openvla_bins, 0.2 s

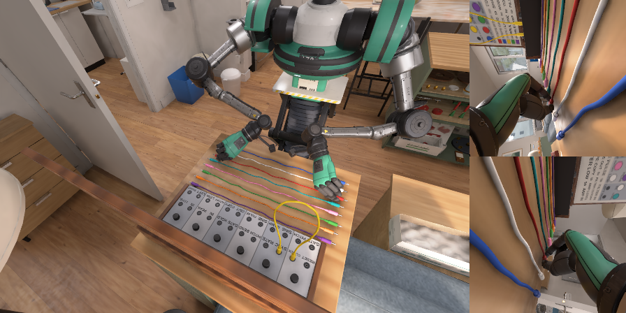R -57 -3 858, -65 24 72, -48 61 -63, 0, tips 13 38 124, 16 58 126, 7 44 68, -10 40 61, -21 39 55. L 332 129 694, 69 71 15, 50 -61 62, 0, tips 13 -37 124, 16 -57 126, 7 -44 68, -10 -40 60, -21 -40 54. Base. Camera 635, -8 -67 -73

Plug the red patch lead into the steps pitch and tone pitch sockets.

128 128 128 128 128 128 1 128 128 128 128 128 128 128 128 127 128 129 127 127 128 127 128 128 127 128 128 128 0 128 128 128 128 128 128 128 128 127 128 128 127 128 127 127 128 128 128
